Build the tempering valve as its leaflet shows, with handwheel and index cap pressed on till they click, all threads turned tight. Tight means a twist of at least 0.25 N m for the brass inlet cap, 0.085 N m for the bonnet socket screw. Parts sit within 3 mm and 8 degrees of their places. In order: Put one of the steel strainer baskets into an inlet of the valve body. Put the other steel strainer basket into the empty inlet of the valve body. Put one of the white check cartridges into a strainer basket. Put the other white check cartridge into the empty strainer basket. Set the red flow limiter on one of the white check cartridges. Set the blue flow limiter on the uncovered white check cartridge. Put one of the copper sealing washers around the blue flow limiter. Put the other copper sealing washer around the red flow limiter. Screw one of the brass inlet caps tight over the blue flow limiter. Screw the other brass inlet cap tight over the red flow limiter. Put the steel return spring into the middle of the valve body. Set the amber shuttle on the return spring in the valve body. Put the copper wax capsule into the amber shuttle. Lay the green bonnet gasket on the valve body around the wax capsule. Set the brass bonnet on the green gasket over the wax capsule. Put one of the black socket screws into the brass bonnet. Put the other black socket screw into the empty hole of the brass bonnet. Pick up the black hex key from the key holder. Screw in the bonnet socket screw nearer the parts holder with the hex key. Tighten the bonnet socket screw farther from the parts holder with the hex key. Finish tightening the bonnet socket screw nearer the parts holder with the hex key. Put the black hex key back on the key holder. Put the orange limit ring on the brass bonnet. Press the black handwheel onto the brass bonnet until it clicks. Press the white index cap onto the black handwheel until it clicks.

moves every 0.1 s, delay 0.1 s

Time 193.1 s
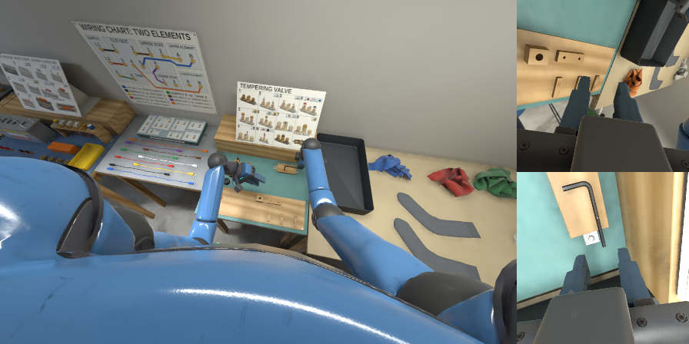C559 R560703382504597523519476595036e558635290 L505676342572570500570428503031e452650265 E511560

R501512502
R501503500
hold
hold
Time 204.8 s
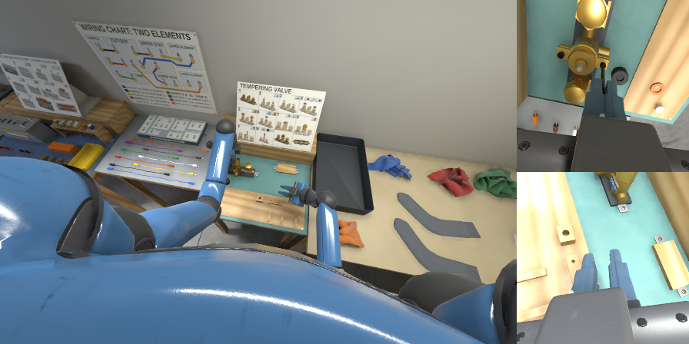C559 R529688338439563548534466588018e557650230 L470682374499600500471499404004e458641297 E511560

L500502500500552499500
L501501500500551500500
L501501500500551500500
L500501500500552499500
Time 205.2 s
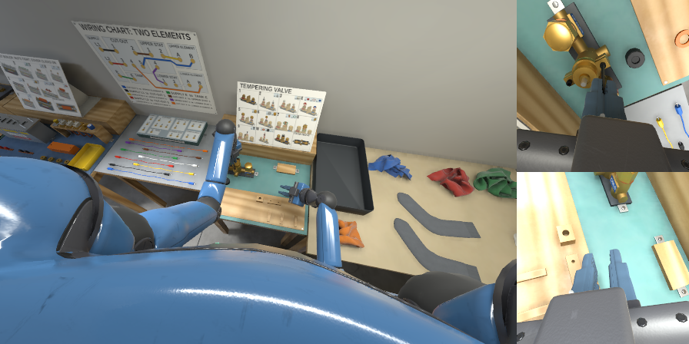C559 R529688338439563548534466588018e557650230 L470682374499600500417499444004e458641297 E511560

L500501500500548499500
L500499500500530500500
L501497500500511500500
L500496500
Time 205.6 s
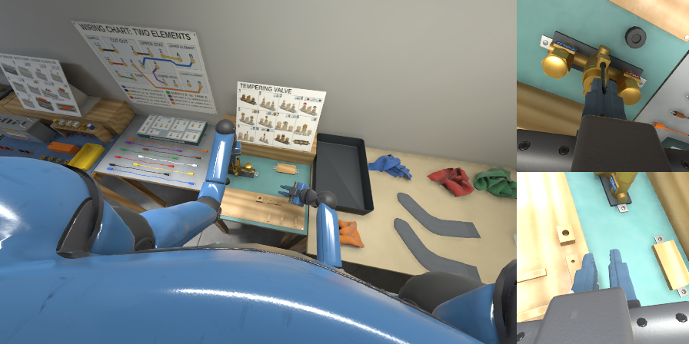C559 R529688338439563548534466588018e557650230 L470682374500600500400500496004e458642297 E511560

L500495500500497499500
L500496500500478500500
L500499500500457500500
L500500500500448500500
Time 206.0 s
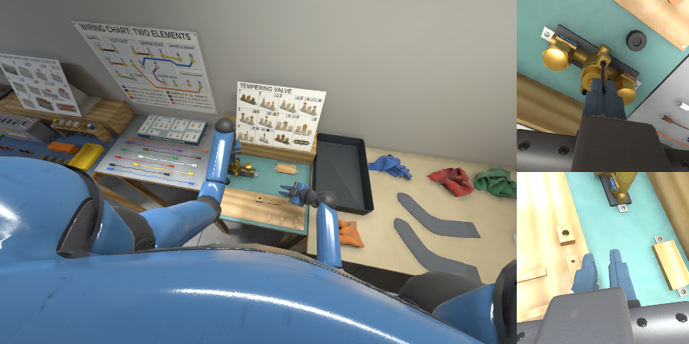C559 R529688338439563548534466588018e557650230 L470680374500600500404500473004e458641297 E511560

L500500499500447500500
L500500499500447500500
L500500500500446500500
L500499500500446500500
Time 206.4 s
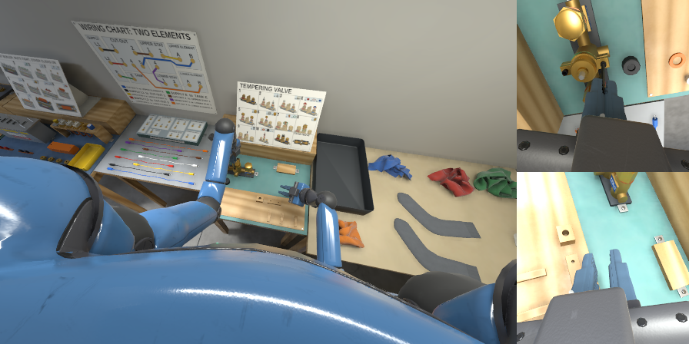C559 R529688338439563548534466588018e557650230 L470681374500600500462500407004e458641297 E511560

L500499500499446500500
L500500500499446500500
L500500500500446500500
L500500500500447500500
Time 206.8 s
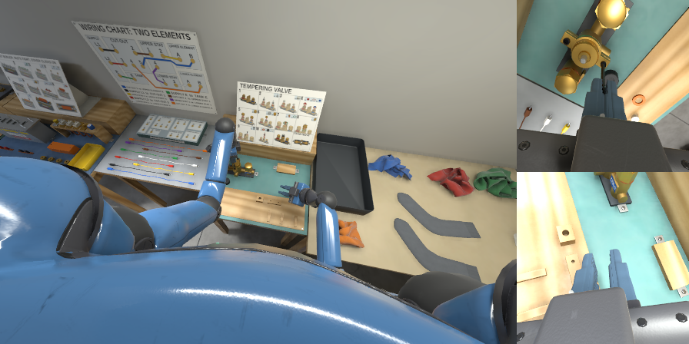C559 R529688338439563548534466588018e557650230 L470680374500600500533500406004e458641297 E511560

L500500499500447500500
L500500499500446500500
L500500500500446500500
L500499500500447500500
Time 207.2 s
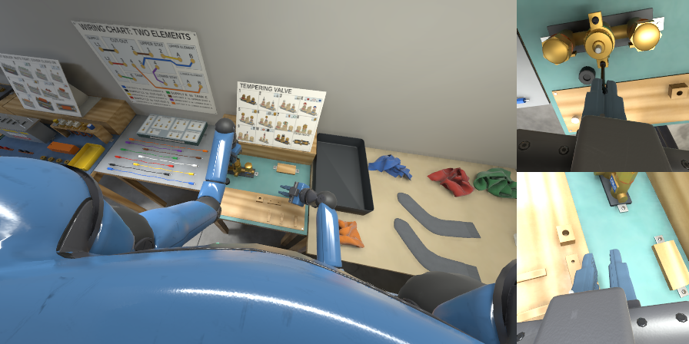C559 R529688338439563548534466588018e557650230 L470681374500600500595500468004e458641297 E511560

L500499500500446500500
L500500500500446500500
L500500500500447500500
L500499500500446500500
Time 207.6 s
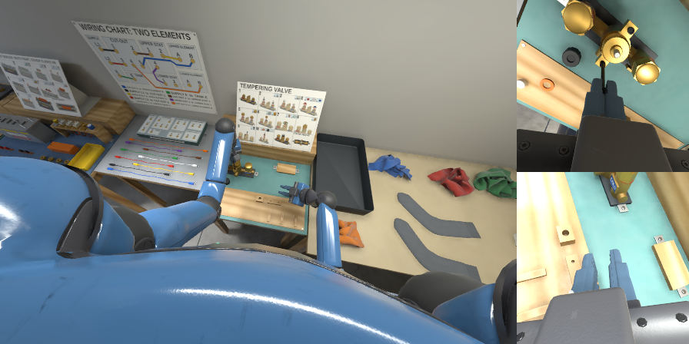C559 R529688338439563548534466588018e557650230 L470681374500600500592500538004e458641297 E511560

L500499500500446500500
L500500500500446500500
L500500499500447500500
L500500499500447500500
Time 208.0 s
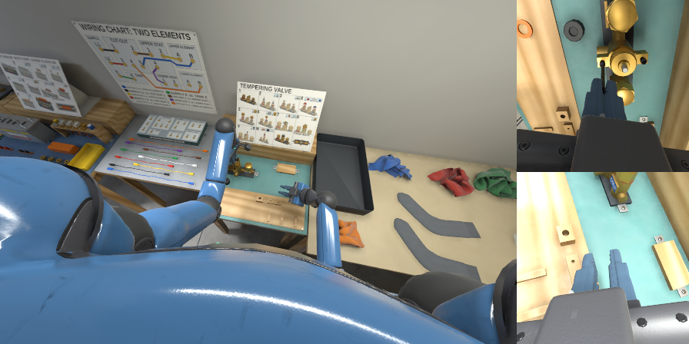C559 R529688338439563548534466588018e557650230 L470680374500600500535500594004e458641297 E511560

L500500500500446500500
L500500500500446500500
L500500500500450500500
L500502500500469500500
